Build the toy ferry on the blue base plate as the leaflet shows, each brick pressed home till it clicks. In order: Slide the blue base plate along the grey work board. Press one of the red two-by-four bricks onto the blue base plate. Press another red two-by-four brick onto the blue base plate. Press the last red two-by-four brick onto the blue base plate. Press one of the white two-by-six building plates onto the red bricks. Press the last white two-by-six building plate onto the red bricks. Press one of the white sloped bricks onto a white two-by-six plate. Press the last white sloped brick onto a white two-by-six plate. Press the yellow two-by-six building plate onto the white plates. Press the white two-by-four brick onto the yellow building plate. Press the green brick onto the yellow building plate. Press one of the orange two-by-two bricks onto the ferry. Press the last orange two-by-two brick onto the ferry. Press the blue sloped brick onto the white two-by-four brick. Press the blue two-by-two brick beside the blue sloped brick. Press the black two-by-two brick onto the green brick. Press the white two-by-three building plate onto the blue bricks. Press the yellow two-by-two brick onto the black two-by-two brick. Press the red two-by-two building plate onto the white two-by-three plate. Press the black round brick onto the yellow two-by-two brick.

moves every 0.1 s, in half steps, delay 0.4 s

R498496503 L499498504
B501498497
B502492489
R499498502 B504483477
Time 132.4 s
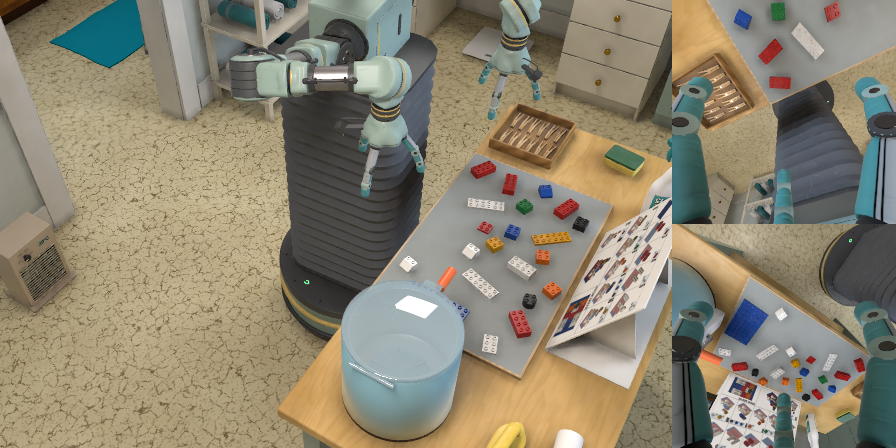C547 R527767549500600500549500587142t500418647i571541647m429541647e459718567 L606776623500600500451500413142t500582647i571459647m429459647e626727691

B507473465
B509465454
B510457444
B511451435
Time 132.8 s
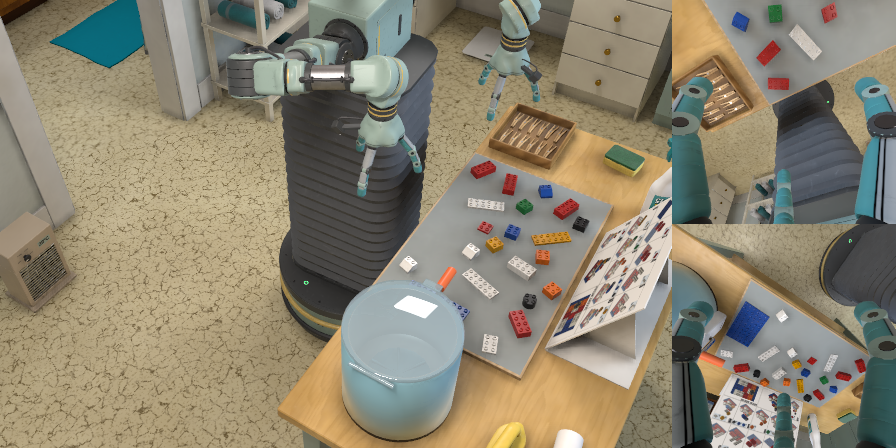C547 R524766548500600500551500586142t500418647i571541647m429541647e458718567 L605776621500600500449500414142t500582647i571459647m429459647e626727688

B512446428
B512442423
B513439420
L497496505 B513438418
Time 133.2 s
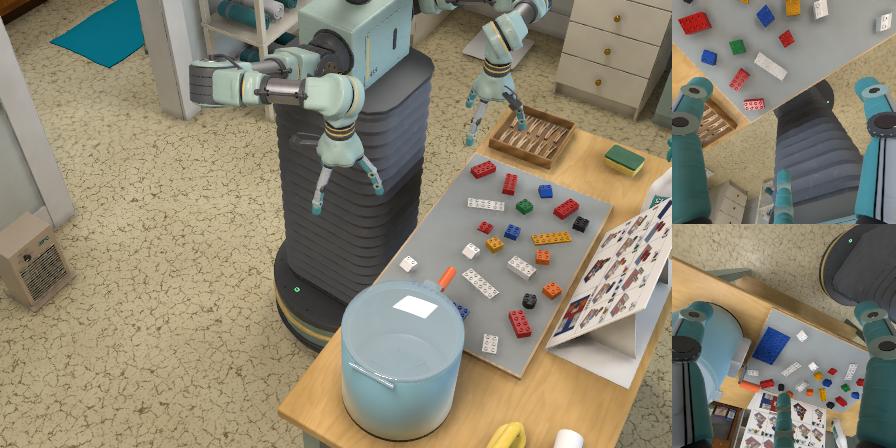C547 R495767530500600500564500576142t500418647i571541647m429541647e431718560 L586777589500600500436500423142t500582647i571459647m429459647e617727651

B513438418
B512439420
B512442424
B512447429
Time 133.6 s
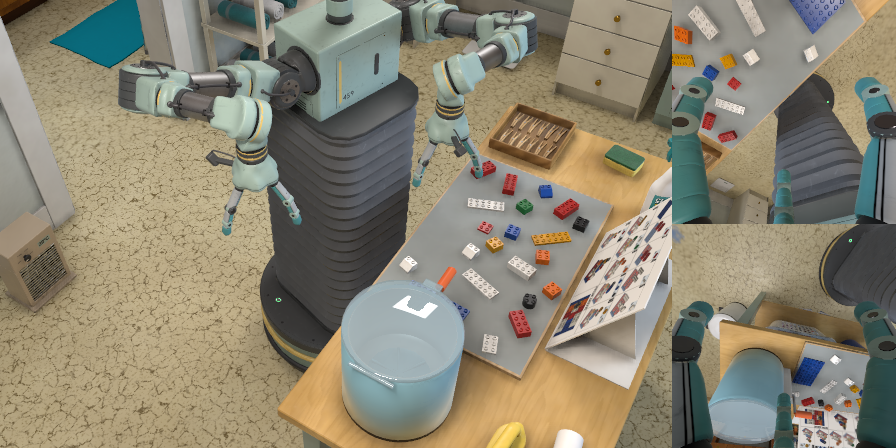C547 R450767516500600500580500560142t500418647i571541647m429541647e395718560 L552776553500600500420500440142t500582647i571459647m429459647e597727606

B511453436
B509459445
B508466455
B507475466
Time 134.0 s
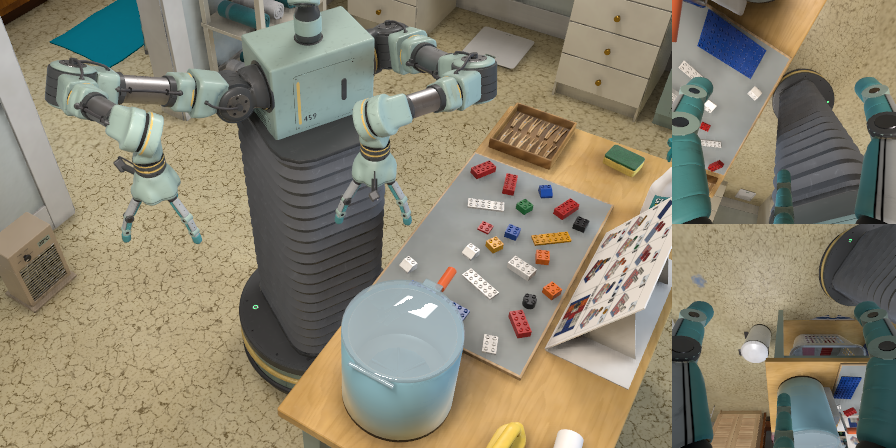C547 R409767511501600500590499543142t500418647i571541647m429541647e368718564 L516776528500600500410500456142t500582647i571459647m429459647e575727576

B504484478
B502493490
hold
hold
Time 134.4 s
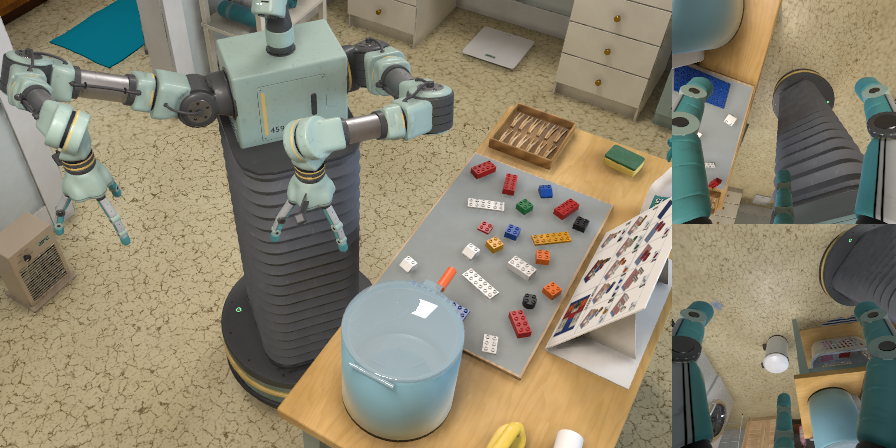C547 R378767514501600500596499530142t500418647i571541647m429541647e344718573 L487776514500600500405500470142t500582647i571459647m429459647e551727551

hold
hold
hold
hold
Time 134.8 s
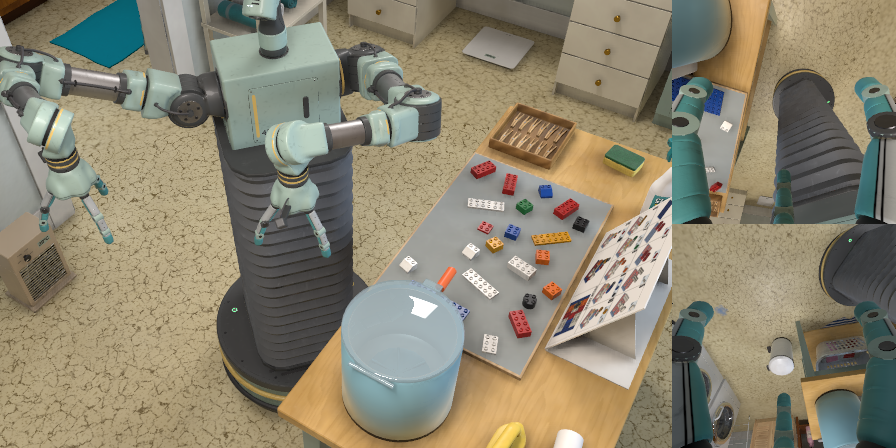C547 R374767515500600500596500527142t500418647i571541647m429541647e338718576 L482776512500600500404500473142t500582647i571459647m429459647e544727546

hold
hold
hold
L502498504
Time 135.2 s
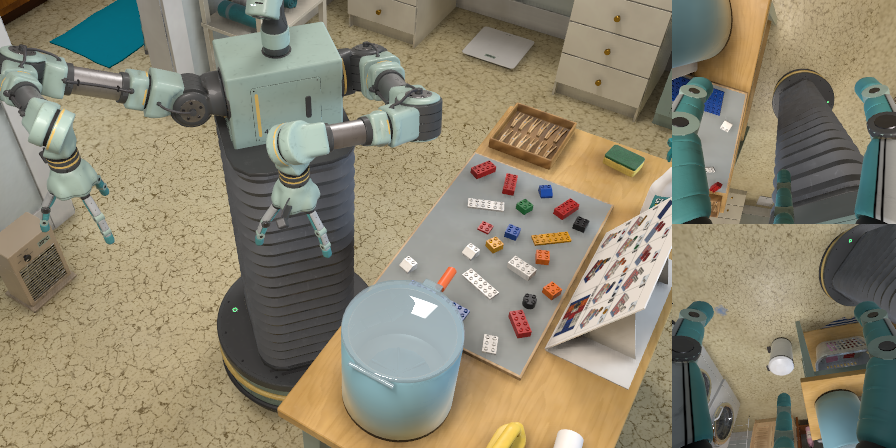C547 R373767515500600500596499527142t500418647i571541647m429541647e338718575 L481776512500600500404500473142t500582647i571459647m429459647e543727545

hold
hold
hold
R501498503
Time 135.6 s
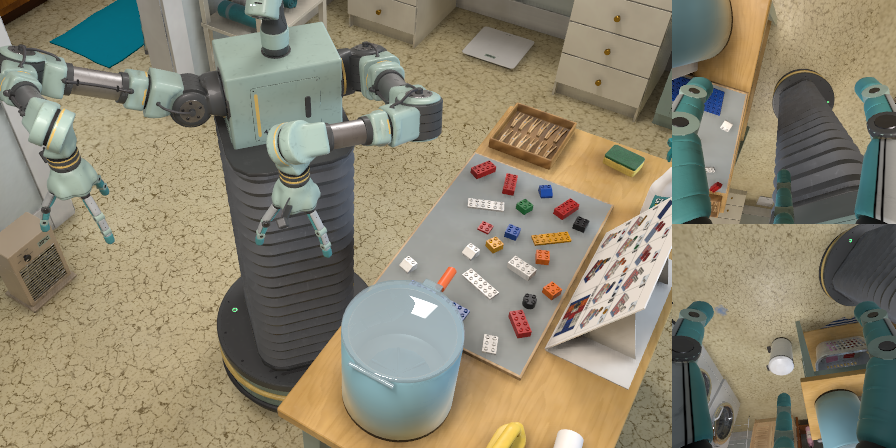C547 R374767515500600500596500527142t500418647i571541647m429541647e338718575 L482776512500600500404500473142t500582647i571459647m429459647e544727545

hold
hold
hold
L509472508500494500500t500497500i497502500m503502500
L521450515500488500500t500488500i490506500m510506500
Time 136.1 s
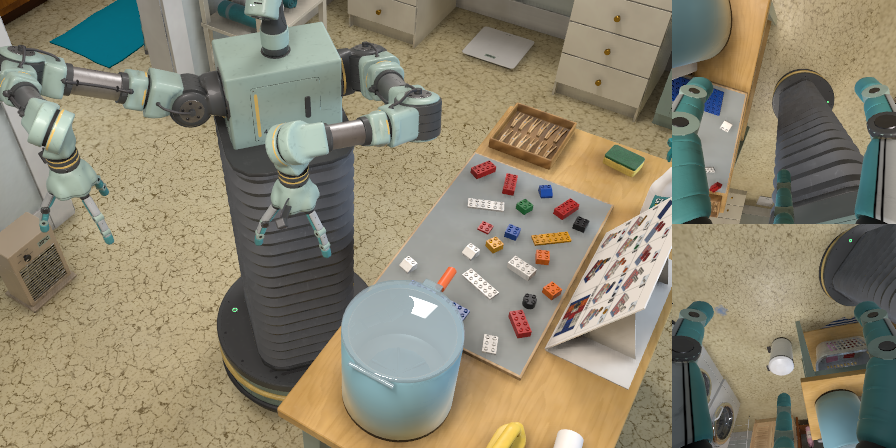C547 R373767515500600500596500527142t500418647i571541647m429541647e338718575 L482776512500600500404500473142t500582647i571459647m429459647e543727545

L554442534500476500500t500488500i490506500m510506500
L589460554500466500500t500490500i490505500m510505500
L617492570500456500500t500493500i490505500m509505500
L626522574500450500500t500494500i490506500m510506500
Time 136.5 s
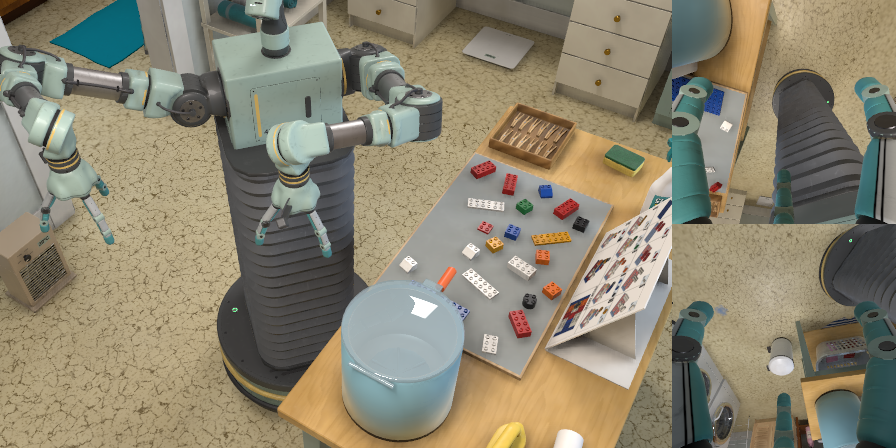C547 R373767515500600500596500527142t500418647i571541647m429541647e338718575 L482775512500600500404500471142t500580647i569460647m431460647e544725546

L623550572500446500500t500495500i491506500m509506500e622558545
L615566569500442500500t500494500i491506500m509506500
L607578566503438499500t500493500i490506500m510506500
L604584564503436499500t500492500i490506500m510505500
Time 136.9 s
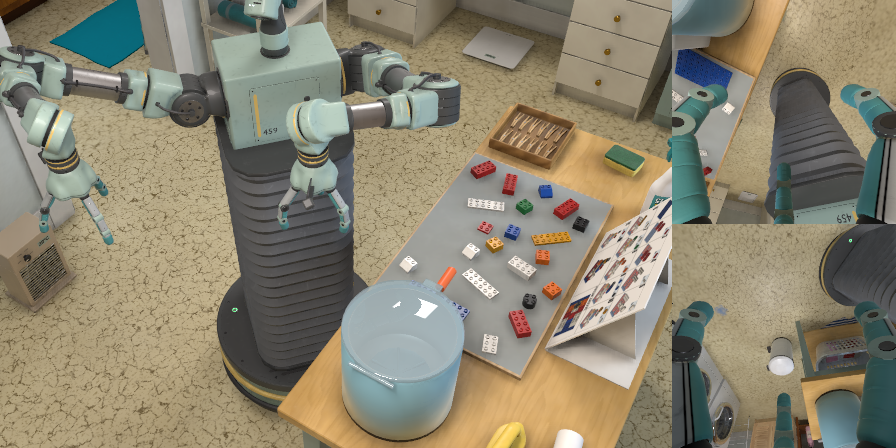C547 R373767515500600500596500527142t500418647i571541647m429541647e338718575 L497769521500600500412500453115t500567647i556467647m443467647e562724554

L601592562501436498500t500492500i490506498m510505498
L597598559500438500500t500492499i490506493m510506493
L590606557500438500500t500492500i489506489m510506490
L583614552500440500500t500492500i490505488m510506488
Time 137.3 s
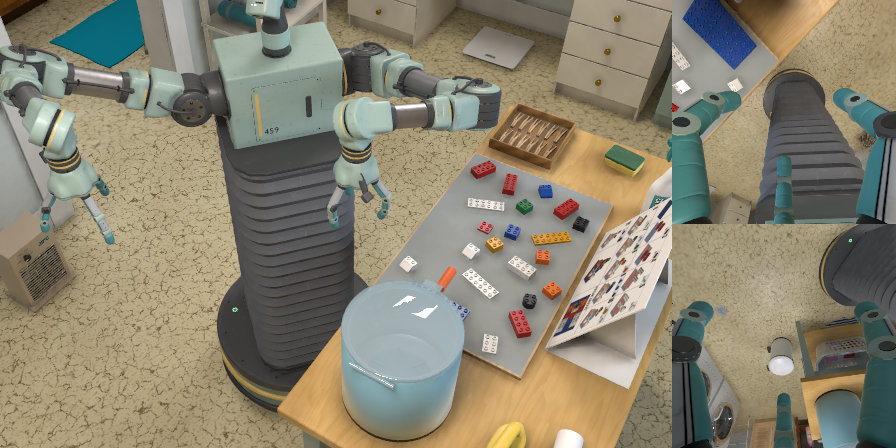C547 R373767515500600500596500527142t500418647i571541647m429541647e338718575 L516781532500600500433500426093t500559647i545474647m455474647e581737562

L573620545501442498500t500488494i496502494m504502494
L565626540501448498500t500488491i498501496m503502495
L551626532500454500500t500488488
L539620524500462500500t500491494i497502498m503502498
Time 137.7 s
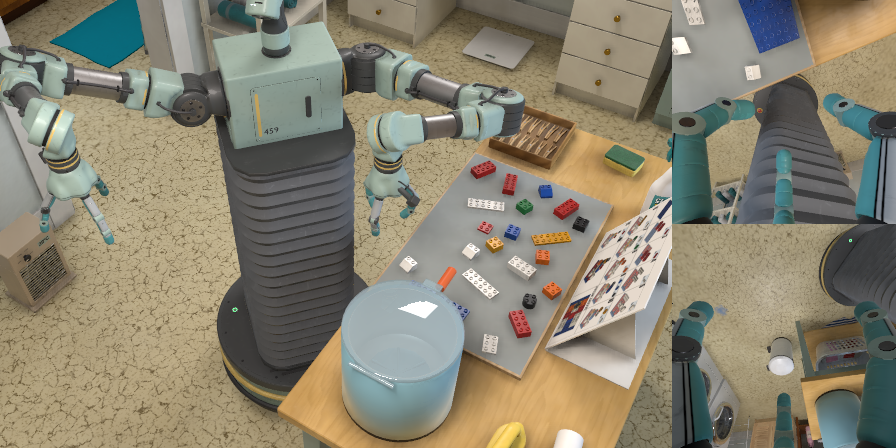C547 R373767515500600500596500527142t500418647i571541647m429541647e338718575 L531795540500600500460500408069t500551646i533481641m466481641e593748572

L523602516500472500500t500491500i490506495m510505495
L513576509500482500500t500501501i500500499m500499500
L504544505498490499500t500500496i501499500m499499500
L502520504t500502496i505497502m495497502
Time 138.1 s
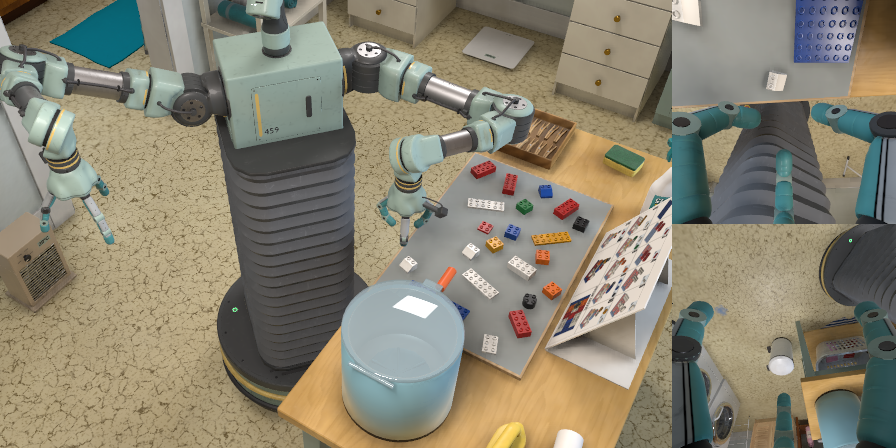C547 R373767515500600500596500527142t500418647i571541647m429541647e338718575 L542817547500600500491500400051t500536638i528484633m472484633e601762584

hold
Lt500501499
Lt500500499
hold
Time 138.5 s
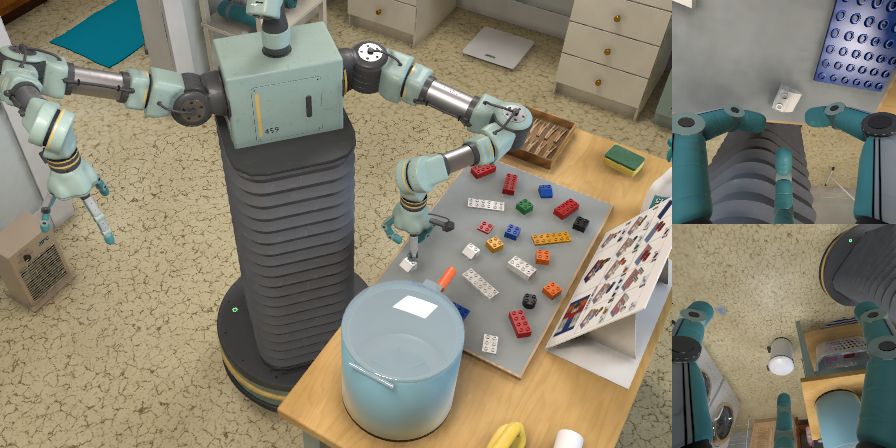C547 R374767515500600500596500527142t500418647i571541647m429541647e338718575 L545832548500600501505501400044t500532636i525486631m475485632e603772589

hold
hold
L501494503
hold
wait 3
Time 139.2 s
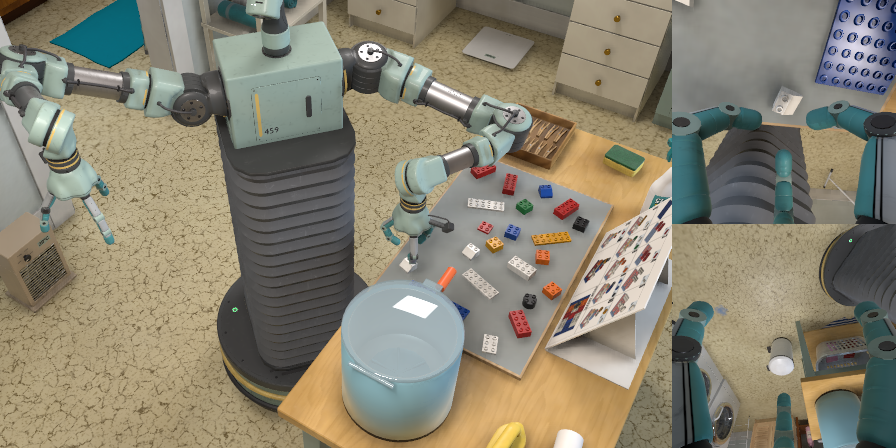C547 R373767515500600500596500527142t500418647i571541647m429541647e338718575 L545832549500600500506500400047t500532632i527484632m473484632e603772589

L497518493
L495538487
L493556488
L496560495
L498556499499500502500
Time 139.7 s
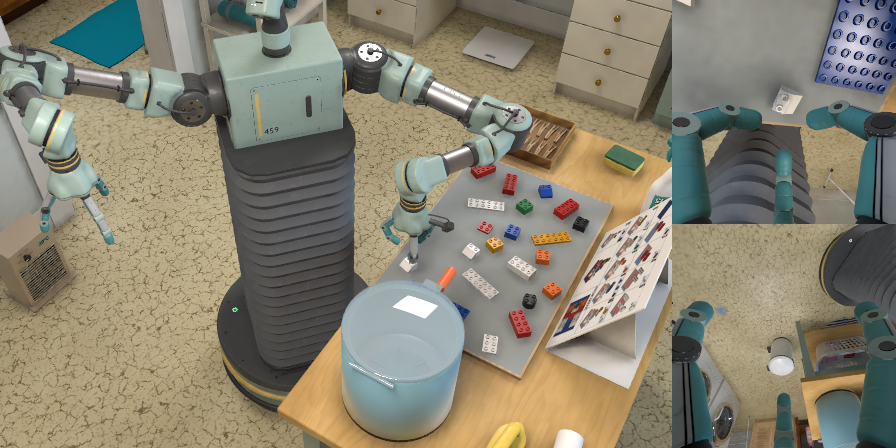C547 R373767515500600500596500527142t500418647i571541647m429541647e338718575 L545832548500600500506500400047t500532632i527484632m473484632e602772589

L501546503
L501532503
L501518503
L495508497
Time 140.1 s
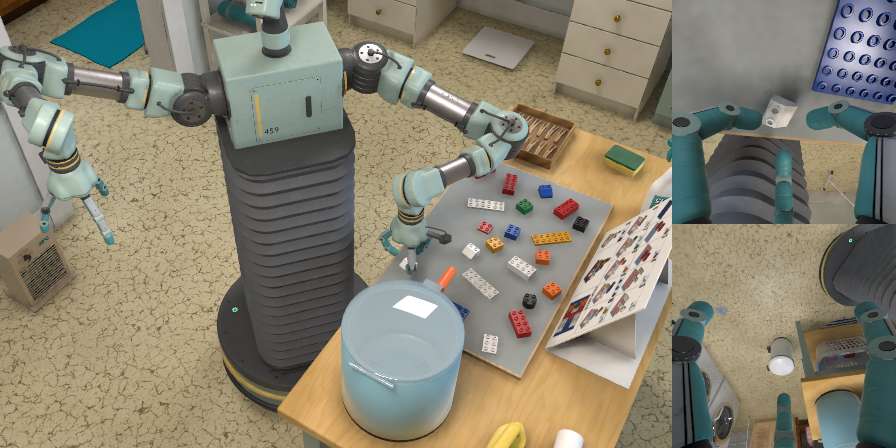C547 R373767515500600500596500527142t500418647i571541647m429541647e338718575 L544842546500600500506500400047t500532632i527484632m473484632e601778588

L490502490
L479500481
L474498475
L467498470
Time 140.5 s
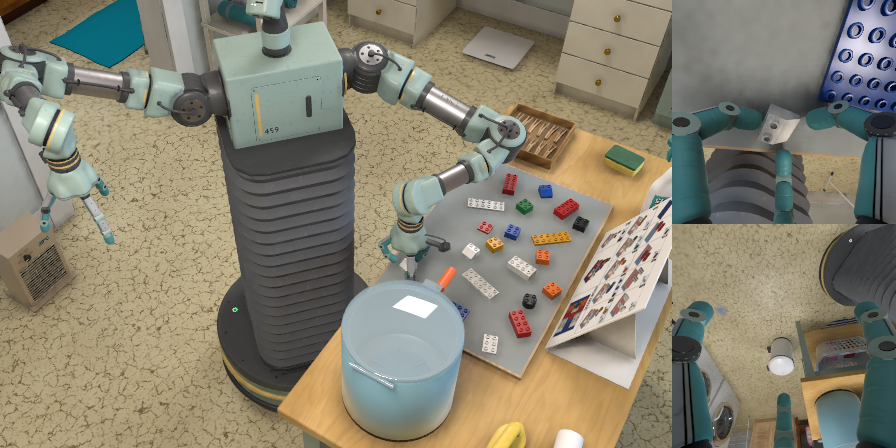C547 R373767515500600500596500527142t500418647i571541647m429541647e338718575 L544847546500600500506500400047t500532632i527484632m473484632e600780588

L464496468
L467498470
L473496476
L485494487
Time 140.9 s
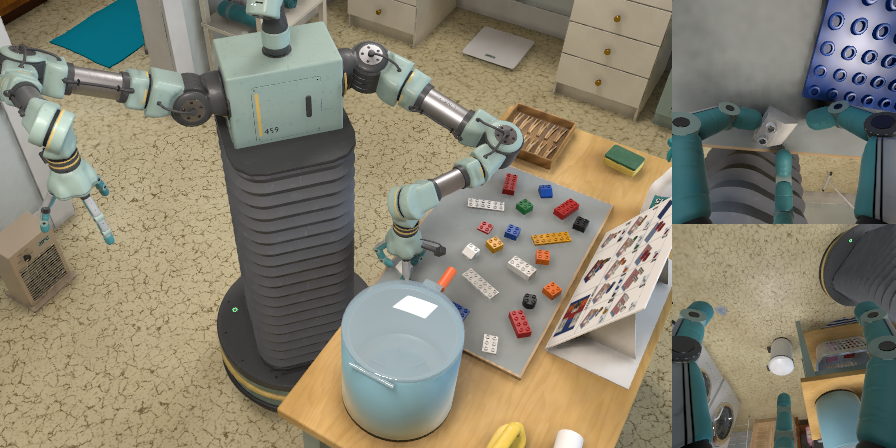C547 R373767515500600500596500527142t500418647i571541647m429541647e338718575 L540847542500600500506500400047t500532632i527484632m473484632e597782583

L495486497
L502470504
L507458505500498500500
L510462500500492500500
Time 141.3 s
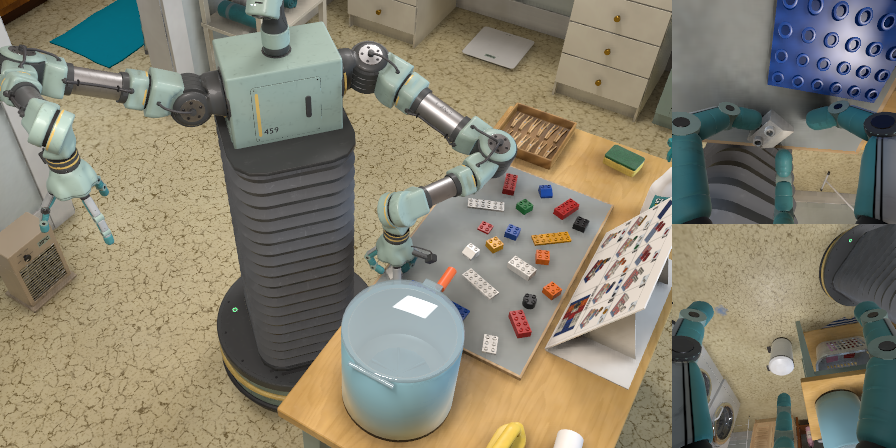C547 R373767515500600500596500527142t500418647i571541647m429541647e338718575 L535847538500600500506500400047t500532632i527484632m473484632e593782577

L513474492500484500500
L521486480497468501500
L526492472496452499500
L531496468494438498500
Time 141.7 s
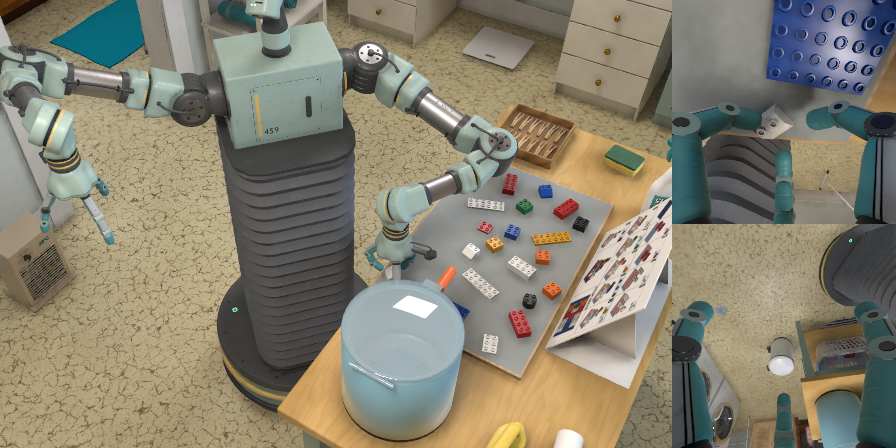C547 R373767515500600500596500527142t500418647i571541647m429541647e338718575 L535842538500600500507500400047t500532632i527484632m473484632e594779577

L533498467495430497500
L531498468495428497500
L531498468495428497500
L529498469495436497500
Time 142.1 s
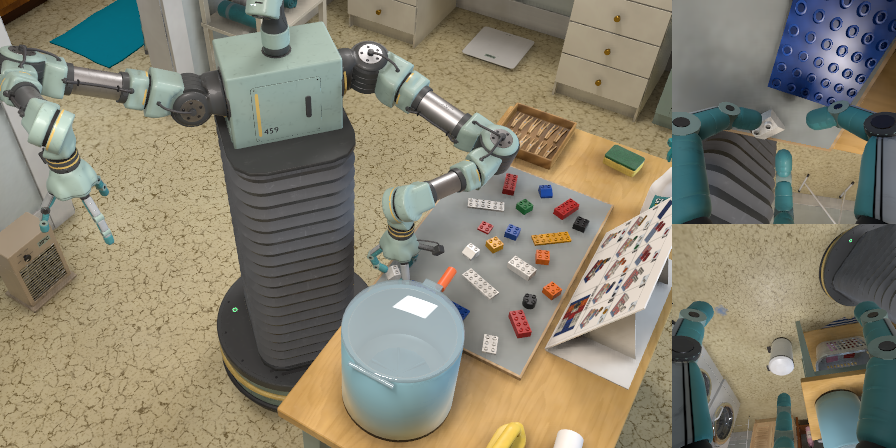C547 R373767515500600500596500527142t500418647i571541647m429541647e338718575 L538840534500600499526499403047t500532632i527484632m473484632e594779578

L528500470495446497500
L523500477497460498500
L519502484497474498500
L511500491498486499500
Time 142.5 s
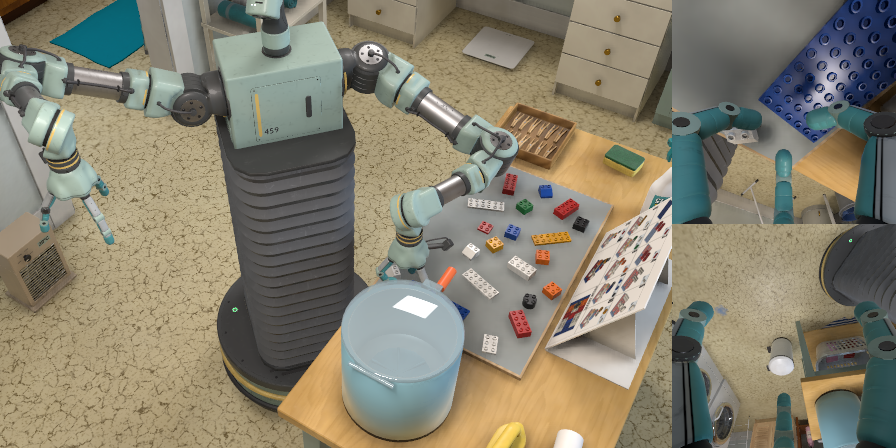C547 R373767515500600500596500527142t500418647i571541647m429541647e338718575 L544840527503600496566495425047t500532632i527484632m473484632e593781578

hold
hold
hold
L501508506t500497500i497502500m503502500e496514502
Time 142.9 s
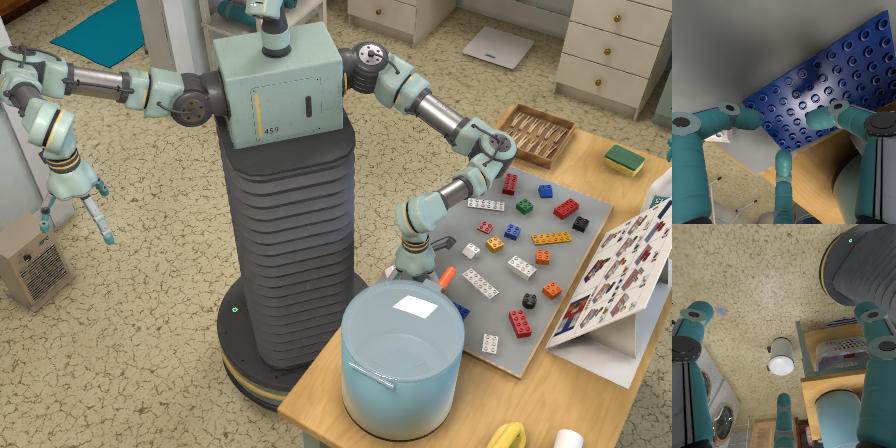C547 R373767515500600500596500527142t500418647i571541647m429541647e338718575 L547841523505600496579493440047t500532632i527484632m473484632e593782577

L501518506t500498500i497502499m503502499
L501526506t500493497i490506495m510506495
L502526504t500501500i499501499m501501499
L502520504t500494497i491505496m509506496
L501514503t500501502i503498503m497498503
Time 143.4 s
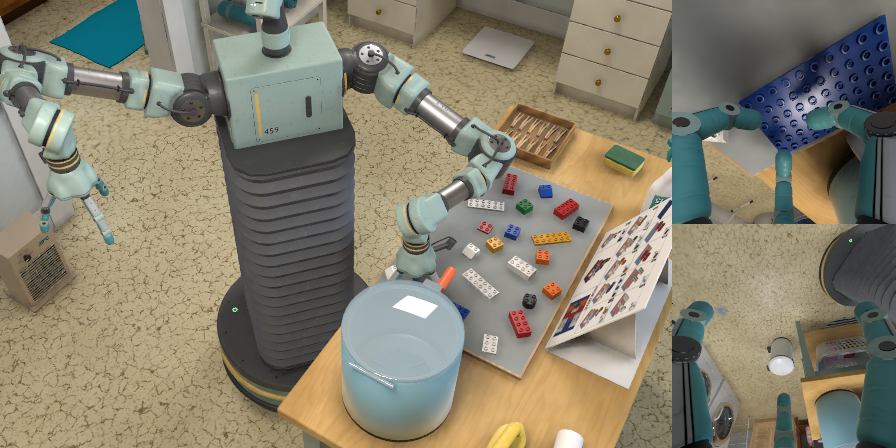C547 R373767515500600500596500527142t500418647i571541647m429541647e338718575 L547841523506600496580493440045t500531632i526485632m474484632e592784578

L501508503
L501506503t500502502m495497503
hold
hold
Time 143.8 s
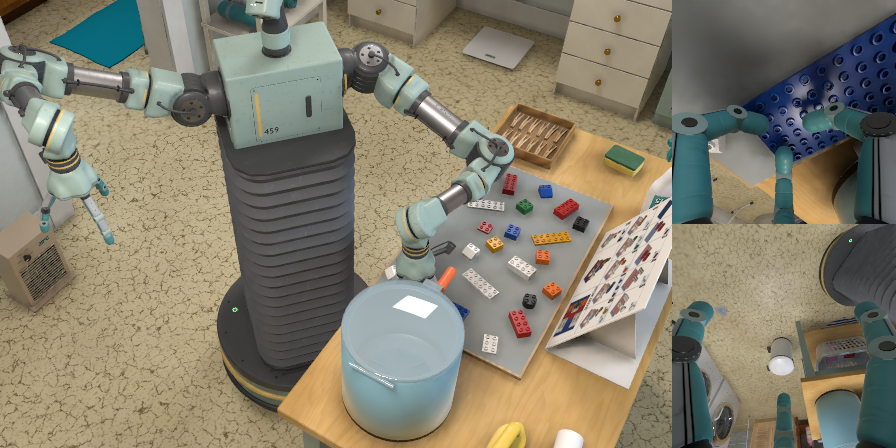C547 R373767515500600500596500527142t500418647i571541647m429541647e338718575 L548846524506600496580493440032t500527631i520489630m480489629e592786578

L508502510500508500500i503498502m497499502
L515502517500518500500i504498502
L524502529500528500500m497498502
L532502539500536500500
